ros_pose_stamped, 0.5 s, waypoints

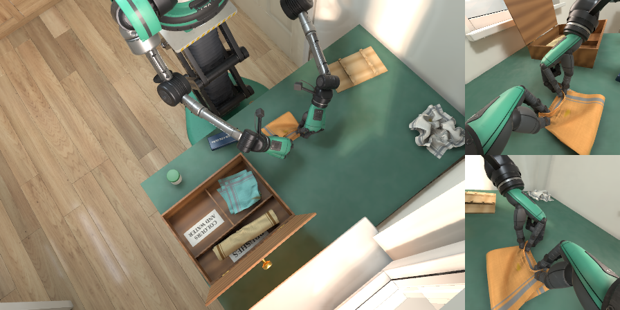R 532 -12 827, -25 30 -92, 79 62 -1, 0, tips 17 39 125, 25 51 126, 7 50 125, -10 42 58, -22 41 52. L 534 68 827, -25 -30 -92, -80 61 2, 1, tips 15 -37 126, 24 -53 126, 7 -53 126, -10 -42 58, -22 -41 52. Base. Camera 951 -352 2203, -34 11 -93, 59 80 -12
right_pose: {position: {x: 0.5321, y: -0.0121, z: 0.8265}, orientation: {x: -0.430, y: -0.881, z: -0.084, w: 0.180}}
right_gripper: {position: 0.0000}
right_thumb: {thumb_x: 0.0168, thumb_y: 0.0390, thumb_z: 0.1251}
right_index: {index_x: 0.0245, index_y: 0.0506, index_z: 0.1257}
right_middle: {middle_x: 0.0072, middle_y: 0.0504, middle_z: 0.1246}
right_ring: {ring_x: -0.0100, ring_y: 0.0422, ring_z: 0.0575}
right_little: {little_x: -0.0219, little_y: 0.0409, little_z: 0.0516}
left_pose: {position: {x: 0.5337, y: 0.0677, z: 0.8273}, orientation: {x: 0.437, y: -0.877, z: 0.082, w: 0.183}}
left_gripper: {position: 0.0006}
left_thumb: {thumb_x: 0.0154, thumb_y: -0.0373, thumb_z: 0.1257}
left_index: {index_x: 0.0238, index_y: -0.0529, index_z: 0.1265}
left_middle: {middle_x: 0.0070, middle_y: -0.0529, middle_z: 0.1264}
left_ring: {ring_x: -0.0101, ring_y: -0.0423, ring_z: 0.0575}
left_little: {little_x: -0.0219, little_y: -0.0410, little_z: 0.0523}
base: {forward: 0.0000, left: 0.0000, turn_left: 0.000}

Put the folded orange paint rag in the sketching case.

right_pose: {position: {x: 0.5319, y: -0.0119, z: 0.8267}, orientation: {x: -0.431, y: -0.881, z: -0.084, w: 0.175}}
right_gripper: {position: 0.0163}
right_thumb: {thumb_x: 0.0154, thumb_y: 0.0310, thumb_z: 0.1241}
right_index: {index_x: 0.0232, index_y: 0.0626, index_z: 0.1252}
right_middle: {middle_x: 0.0063, middle_y: 0.0623, middle_z: 0.1255}
right_ring: {ring_x: -0.0099, ring_y: 0.0401, ring_z: 0.0663}
right_little: {little_x: -0.0212, little_y: 0.0397, little_z: 0.0582}
left_pose: {position: {x: 0.5340, y: 0.0681, z: 0.8270}, orientation: {x: 0.437, y: -0.877, z: 0.081, w: 0.183}}
left_gripper: {position: 0.0170}
left_thumb: {thumb_x: 0.0154, thumb_y: -0.0303, thumb_z: 0.1247}
left_index: {index_x: 0.0235, index_y: -0.0628, index_z: 0.1253}
left_middle: {middle_x: 0.0066, middle_y: -0.0628, middle_z: 0.1256}
left_ring: {ring_x: -0.0101, ring_y: -0.0411, ring_z: 0.0644}
left_little: {little_x: -0.0209, little_y: -0.0390, little_z: 0.0593}
base: {forward: 0.0001, left: 0.0000, turn_left: 0.000}
